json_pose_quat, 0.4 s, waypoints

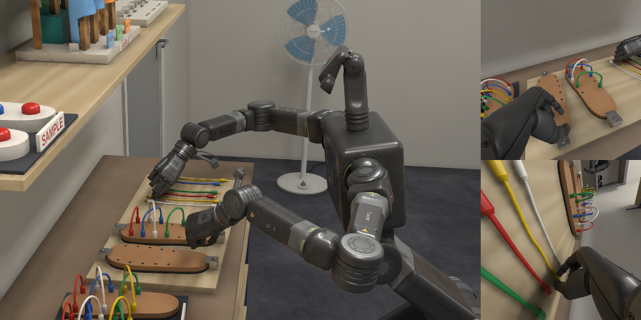R 610 -175 32, 61 -8 -79, 14 99 0, 0, tips 15 37 124, 16 58 125, 6 44 68, -10 40 60, -21 39 55. L 462 216 87, -7 -47 -88, -99 15 0, 10, tips 15 -29 124, 15 -64 125, 7 -44 74, -10 -41 66, -21 -39 60. Base. Camera 469 1746 911, -6 -93 -37, -100 5 3
{"right": {"position": [0.610, -0.175, 0.032], "rotation": [0.324, 0.067, 0.943, -0.021], "gripper": 0.000, "thumb": [0.015, 0.037, 0.124], "index": [0.016, 0.058, 0.125], "middle": [0.006, 0.044, 0.068], "ring": [-0.010, 0.040, 0.060], "little": [-0.021, 0.039, 0.055]}, "left": {"position": [0.462, 0.216, 0.087], "rotation": [0.184, 0.632, -0.735, 0.159], "gripper": 0.010, "thumb": [0.015, -0.029, 0.124], "index": [0.015, -0.064, 0.125], "middle": [0.007, -0.044, 0.074], "ring": [-0.010, -0.041, 0.066], "little": [-0.021, -0.039, 0.060]}, "base": [0.000, 0.000, 0.000]}

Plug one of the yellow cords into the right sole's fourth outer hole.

{"right": {"position": [0.628, -0.179, 0.034], "rotation": [0.320, 0.067, 0.945, -0.022], "thumb": [0.017, 0.048, 0.121], "index": [0.018, 0.048, 0.122], "middle": [0.006, 0.044, 0.064], "ring": [-0.010, 0.041, 0.057], "little": [-0.021, 0.041, 0.052]}, "left": {"position": [0.461, 0.215, 0.087], "gripper": 0.011, "index": [0.015, -0.065, 0.125], "middle": [0.007, -0.044, 0.073]}}
